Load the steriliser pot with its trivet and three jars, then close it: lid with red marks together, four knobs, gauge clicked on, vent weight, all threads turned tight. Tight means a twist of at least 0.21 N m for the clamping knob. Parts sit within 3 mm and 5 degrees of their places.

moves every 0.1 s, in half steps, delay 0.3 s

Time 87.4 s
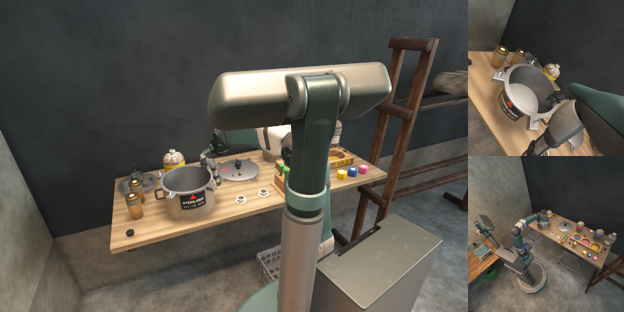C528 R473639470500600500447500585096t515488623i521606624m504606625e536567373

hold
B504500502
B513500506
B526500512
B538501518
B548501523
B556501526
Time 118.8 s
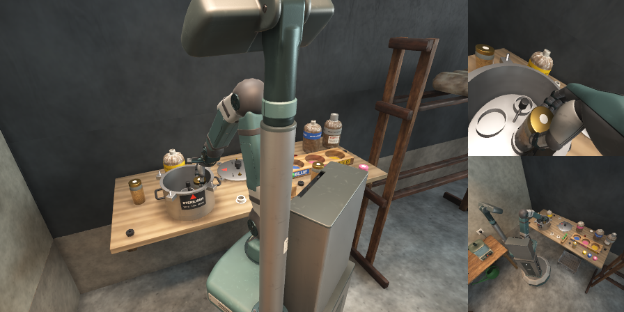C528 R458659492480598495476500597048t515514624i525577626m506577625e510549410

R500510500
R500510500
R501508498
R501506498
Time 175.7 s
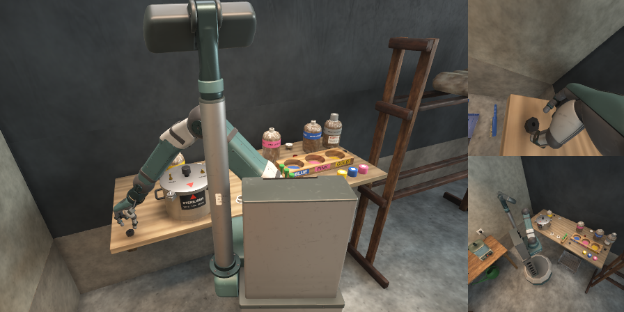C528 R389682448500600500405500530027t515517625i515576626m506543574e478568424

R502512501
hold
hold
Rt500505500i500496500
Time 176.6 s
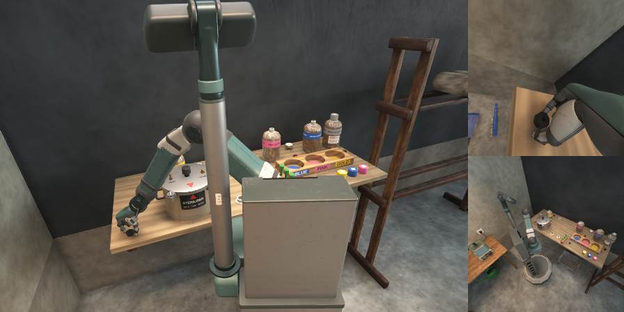C528 R389690448500600500405500530018t515524625i515571625m506543574e474572425

Rt501507498i501493498m500500497
Rt501512497i502488497
Rt501512497m500500497
Rt500513497i501487497m500500497
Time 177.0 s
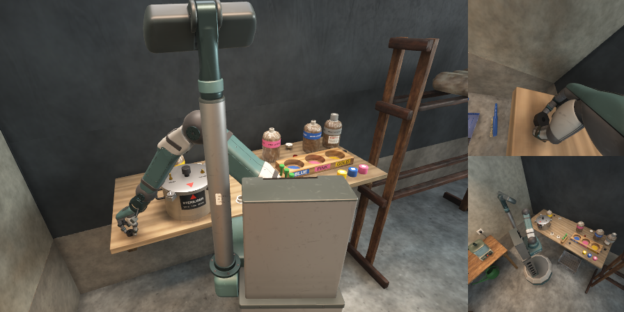C528 R389690448500600500405500530015t515526625i515569626m506543574e474572425

Rm500500497
Rm500500497
Rt501513497m500500497
R500494500
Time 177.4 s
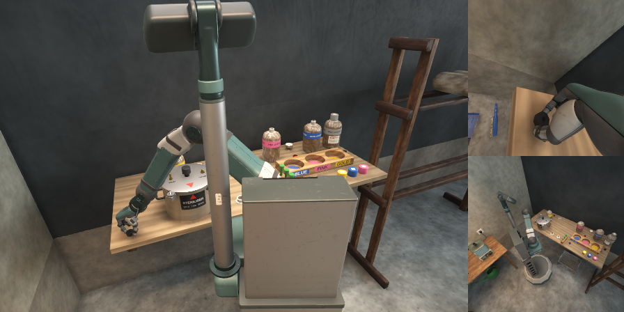C528 R389690448500600500405500530014t515527624i516568625m506544570e474572425

R500484500m500500497
R502464501
R504440499500500500500
R510418501m500501498
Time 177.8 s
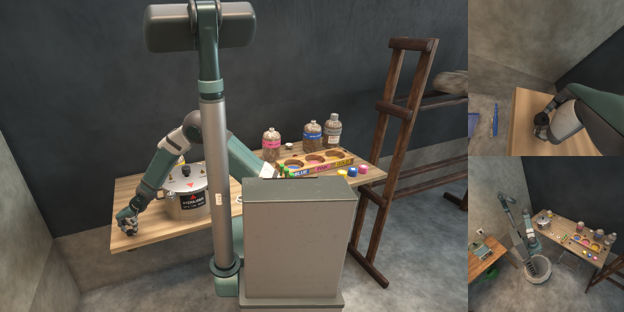C528 R389690448500600500405500530013t515527624i515568625m507544567e474572425

R520402504500502500500
R530396504
R536394506501504498500
R540396507
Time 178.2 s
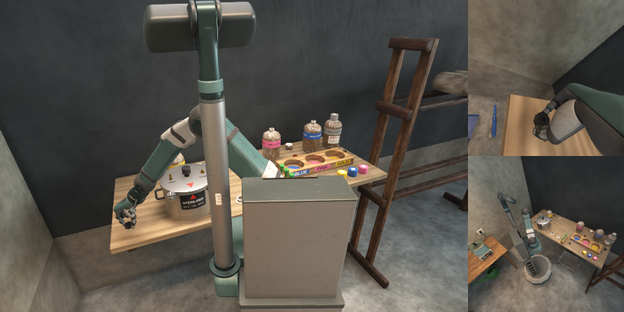C528 R390678448499600500405499530014t515527624i515568625m507544564e481566423

R543396510501504498500
R551402512500506500500
R560408517498508499500
R572420525499510498500
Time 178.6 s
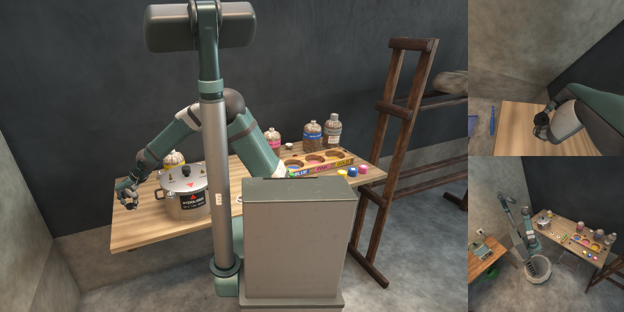C528 R397655449499600500405499532014t515527624i515568625m507545563e496555419

R584440532499514498500
R592470536500516500500
R594506541500518500500
R581538538501516498500
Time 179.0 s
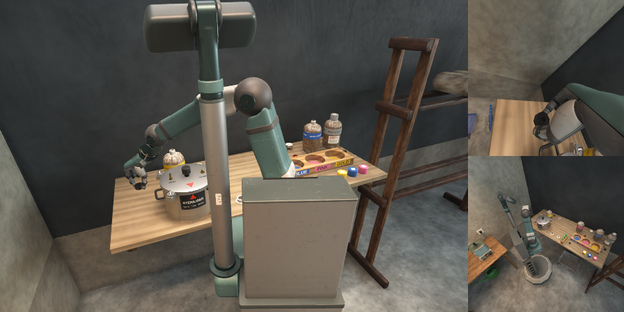C528 R410635453500600500407500538014t515527624i515568625m507545563e514548415

R553560527501510498500t499512497
R529560516501506498500
R514544510
R505524505
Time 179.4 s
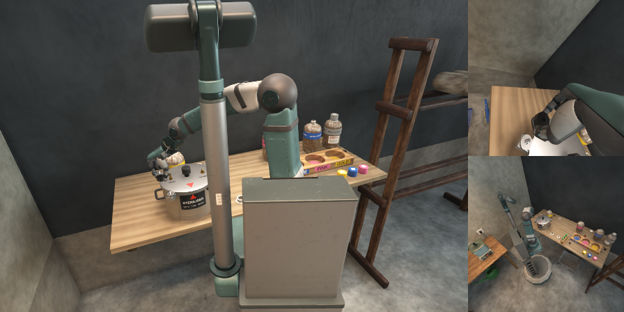C528 R429635460499600500413499549014t515527624i515568625m507545563e526546410

R501510502
hold
hold
hold
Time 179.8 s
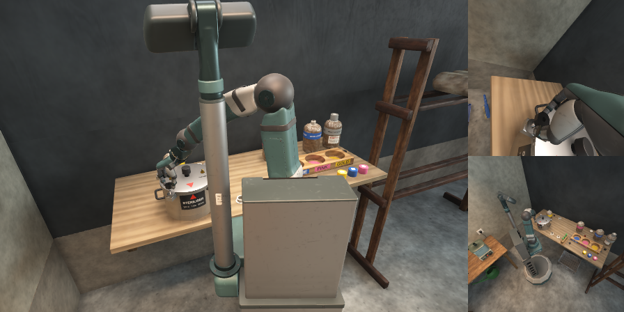C528 R432644462500600500414500551014t514528624i515568625m507545563e524547412

hold
R500502500
R500506500
R500508500
R500510500
R500510500
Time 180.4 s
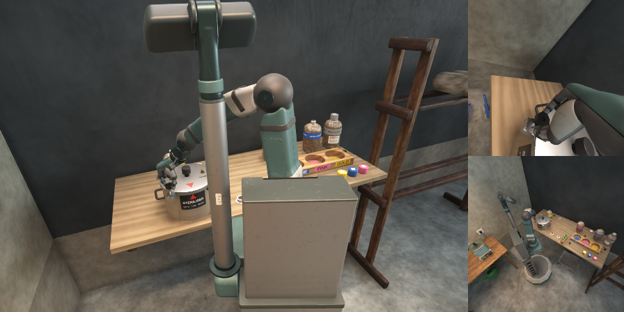C528 R432645462500600500414500551014t514528624i515568625m507545563e524547412

R501510498
R501510498
R500510500
R500510500
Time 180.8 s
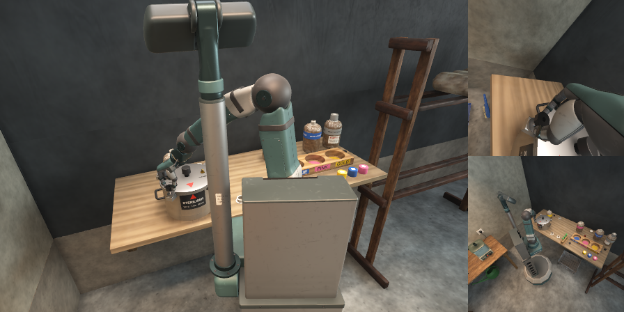C528 R432647462500600500414500551014t514528624i515568625m507545563e523547413

R502510501
R502508501
R500506500
R500508500
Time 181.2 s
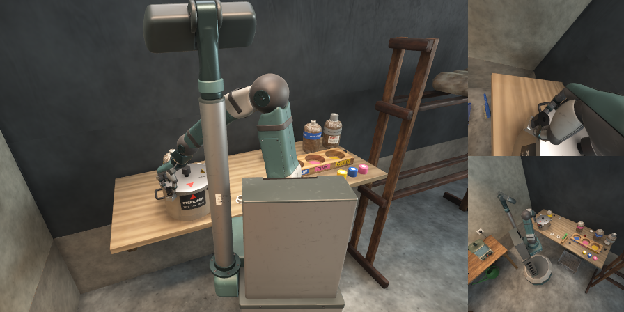C528 R432649462500600500414500551014t514528624i515568625m507545563e522547413

R500500500
hold
hold
hold
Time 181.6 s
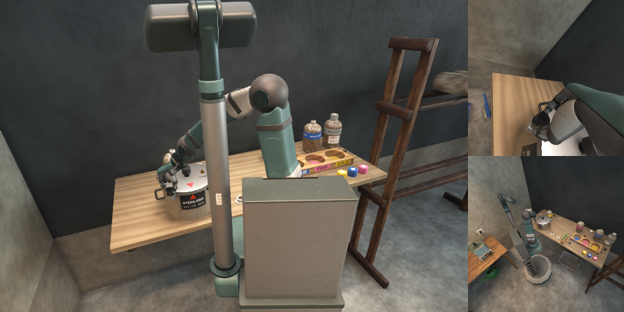C528 R432650462500600500414500551014t514528624i515568625m507545563e521547414

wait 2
Rt501507498i502492498
R502500501t500501500i500499500
Rt500498500i500502500
Rt500496500i500504500
R500500500t500496500
Ri500502500
Rt500497500i499500500m500499504
Ri500499500m500499507
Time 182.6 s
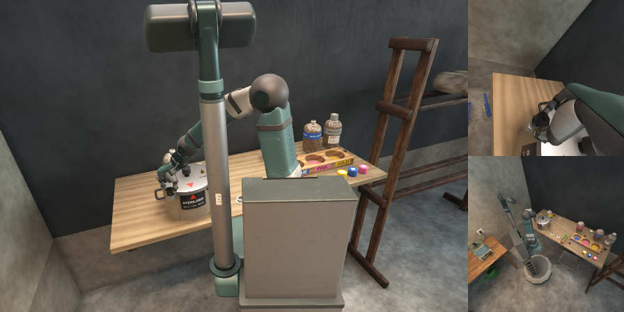C528 R432650462500600500414500551019t514524624i515571625m507545563e521547413

Ri501500500m500499507
R500498500t501500500i501500500m500500506
R503498505m500500504
R510498517500504500500m500500503
R511498526498508499500
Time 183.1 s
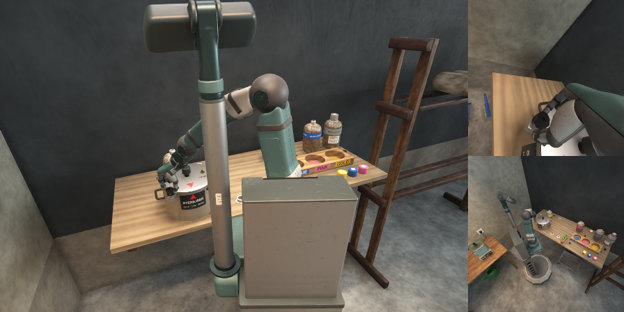C528 R432650462500600500414500551021t514521624i515572625m507543569e521547413

R500500529
R484500512500500500500
R465500469500488500500
R471500440500484500500
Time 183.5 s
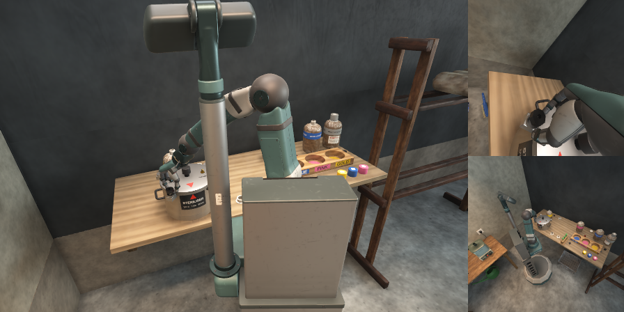C528 R434649465500600500416500554021t515521624i516572625m507543574e521547414

R501500444500488500500t505504500
R533500478500500500500t504505500
R548498530499514502500t501501500
R533498559499518502500
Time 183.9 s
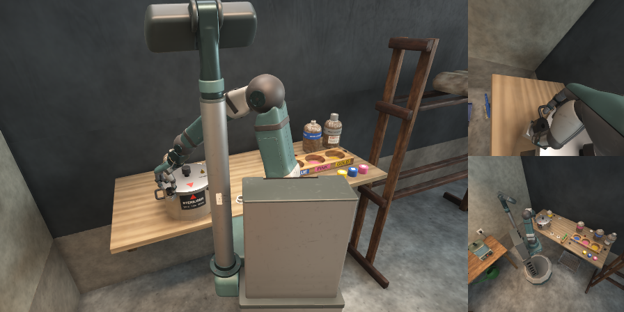C528 R429649461501600500413501549025t512518625i516572625m507543574e519547414

R499502554
R471502521501500498500i499496500
R454500472501488498500i499499500
R466500443500482500500
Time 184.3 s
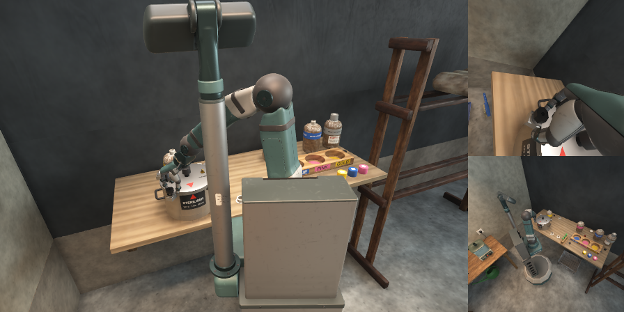C528 R435649464500600500416500554023t516522624i516575626m507543574e523547413

R503498447
R533500480499500502500t502504500
R548498530499512502500
R534500557500518500500
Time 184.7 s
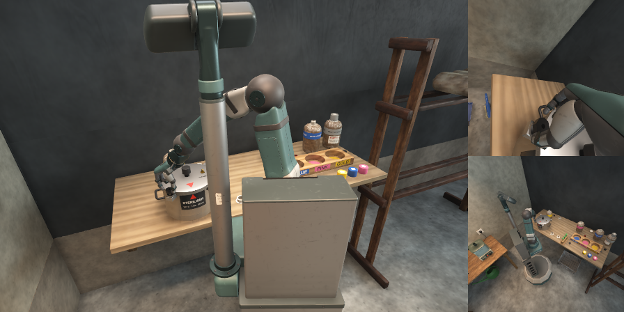C528 R429649461501600500413501548025t513518625i515572625m507543574e519547414

R501502554i500494499
R469500522500500500500
R454500472500488500500
R467500441500482500500
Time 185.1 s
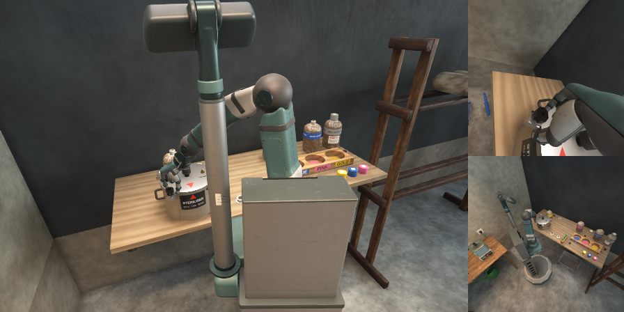C528 R436649464500600500416500554023t515522625i515575626m507543574e523547413

R503498447
R533500480500500500500t503504499
R548500530500512500500
R534500557500518500500
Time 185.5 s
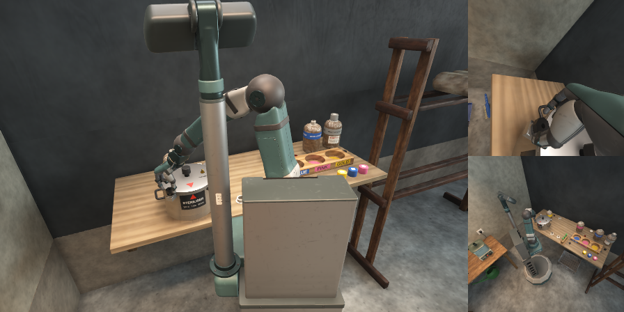C528 R429649461501600500413501549025t513518625i515572625m507543574e519547414

R502502552
R469500522500500500500t500499500i500496500
R454500472500488500500i500499500
R466500443500484500500
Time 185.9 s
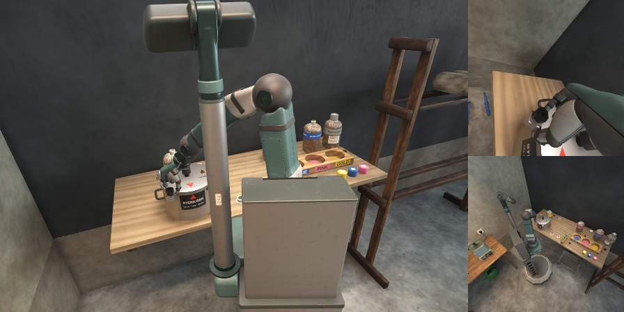C528 R436650464500600500416500554022t516522624i515575625m507543574e523547413

R503498447t504504500
R533500480500500500500t503504500
R548500530500512500500t501502500
R534500557500518500500
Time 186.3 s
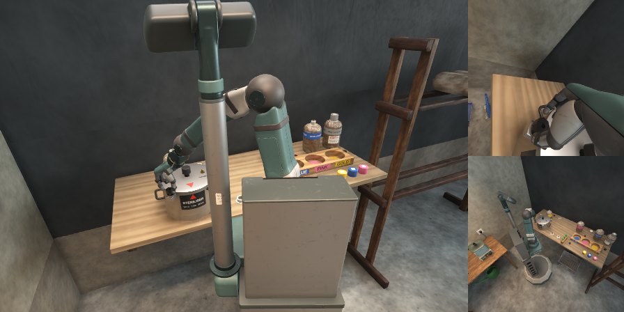C528 R429650461501600500413501549025t513518624i515572625m507543574e519547414

R502502552t499500500
R471500523500500500500
R454500472502488501500
R466500443502482501500
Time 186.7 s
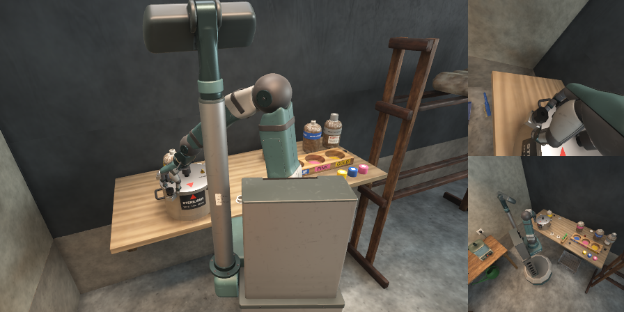C528 R436650464500600500416500554023t516522624i515575625m507543574e523547413

R503498447t505504500
R533500478500500500500t504505500
R548500528500514500500t501501500
R533500559498518499500
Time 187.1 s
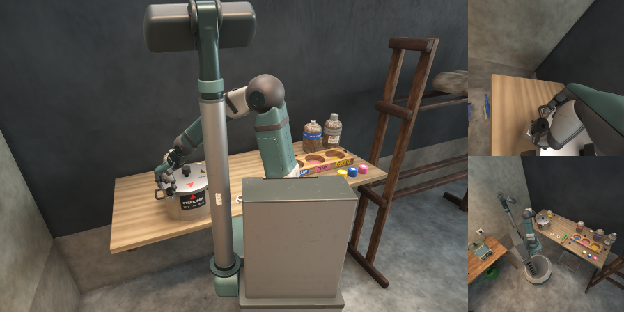C528 R429650461500600500412500548025t512518624i515572625m507543574e519547414

R499502554
R469500522500500500500i500496500
R454500472502488501500i500499500
R466500443502484501500
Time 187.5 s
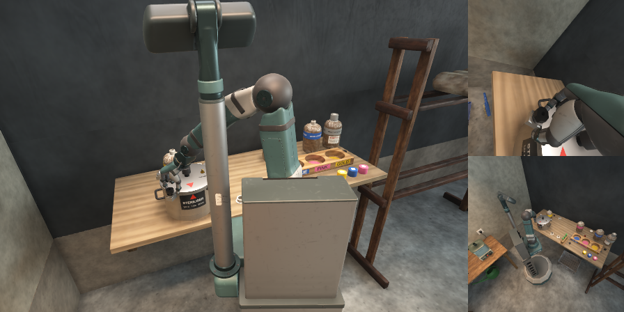C528 R436650464500600500416500554023t515522624i515575626m507543574e523547413

R503498447500490500500
R533500478500500500500t503505500
R548498528499512502500t501502500
R536500558500518500500
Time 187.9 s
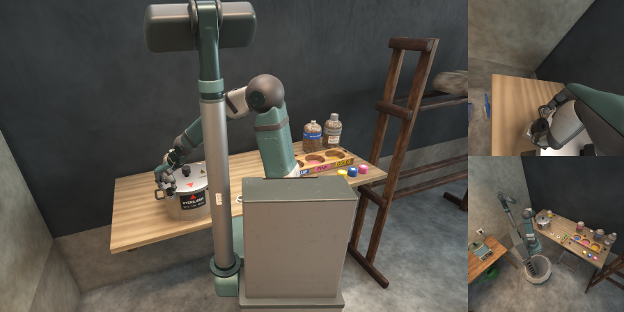C528 R429650461500600500413500548025t513518624i515572625m507543574e519547414

R501502556t500499500
R469500522500500500500i500495500
R454500472500488500500i500499500
R466500443500484500500
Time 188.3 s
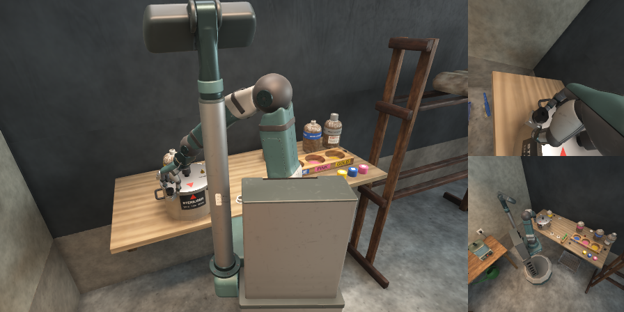C528 R436650464500600500416500554023t515522624i515576626m507543574e523547413

R503498447500490500500t504504500
R533500478500500500500t503505500
R548498528499512502500t501502500
R533500559500518500500
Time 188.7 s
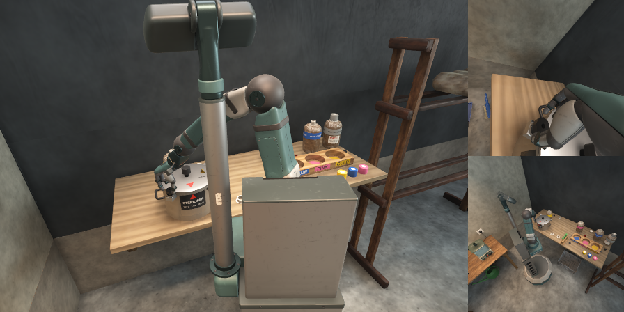C528 R429650461501600500413501549025t513518625i515572625m507543574e519547414

R501504556
R471500523500500500500
R454500470500488500500
R467500441502482501500
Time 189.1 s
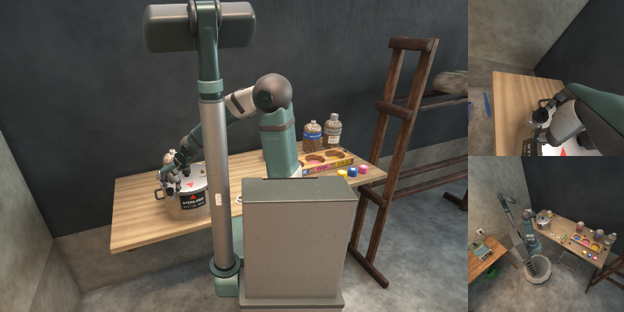C528 R436650464500600500416500554023t516522624i515575626m507543574e523547413

R503498447
R533500480500500500500
R546500528498514499500t500501500
R541500553500518500500
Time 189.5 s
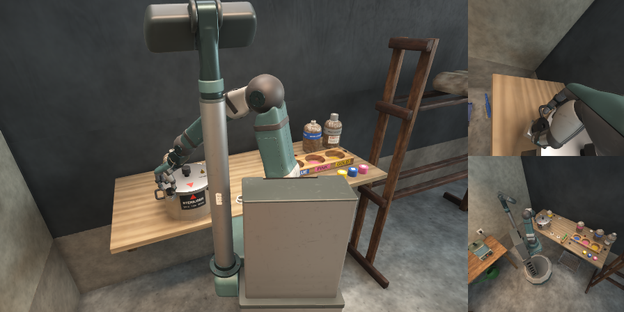C528 R429650461501600500412500548024t514518625i515572625m507543574e519547414

R526502539500512500500
R513498514i500494499
R503498505i500499500
hold
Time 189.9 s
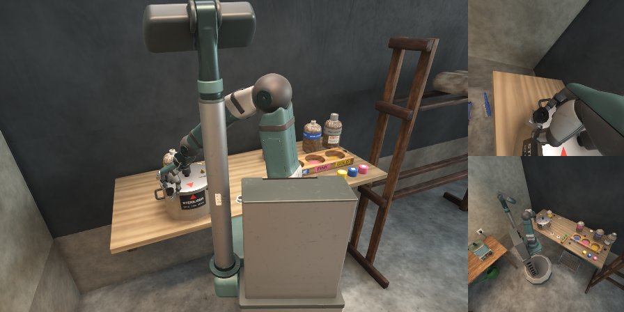C528 R436650463500600500416500554023t515522625i515577626m507543574e524547412

hold
hold
R480500513
R459500520500498500500
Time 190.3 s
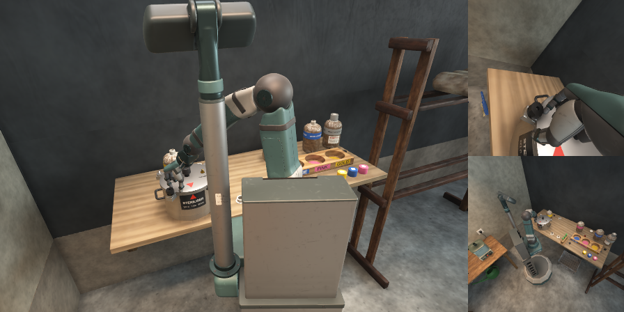C528 R437650465500600500417500555021t515522625i515572625m507543574e524547413

R451502484500490500500
R458500442500482500500
R492498440500486500500
R524500465500496500500t506506500
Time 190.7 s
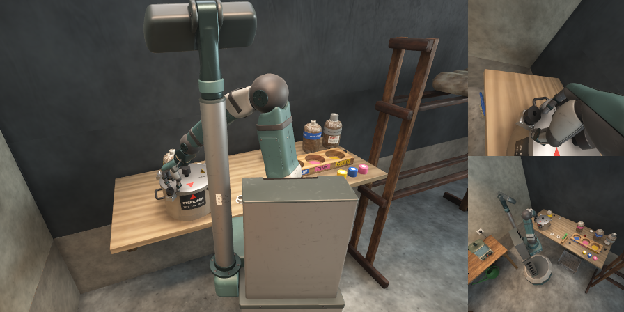C528 R433650468500600500416500555021t515521625i515572625m507543574e520547415

R546500515499510502500t502502500
R545498554499518502500
R511502557498514499500
R475502537499504498500i500494499
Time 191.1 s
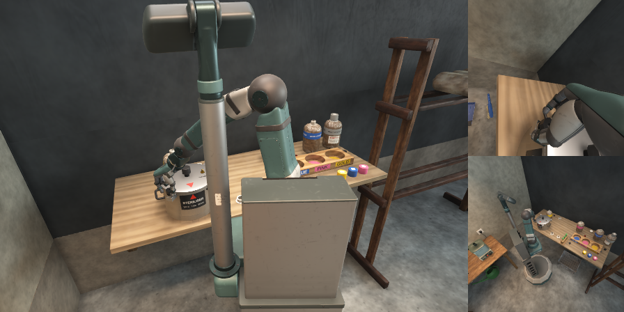C528 R431650458501600500412500547022t515521625i515572625m507543574e522547413

R456500487501490498500i500499500
R460500445502482501500
R492498441501488502500
R524500465t505506499
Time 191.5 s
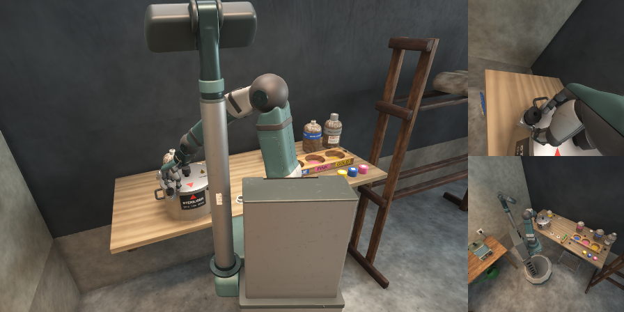C528 R433650467501600499416501555021t516522625i515572625m507543574e520547415

R544500514500510500500t501502500
R543498554498518499500
R511502557498514499500
R478502535500504500500i499495499
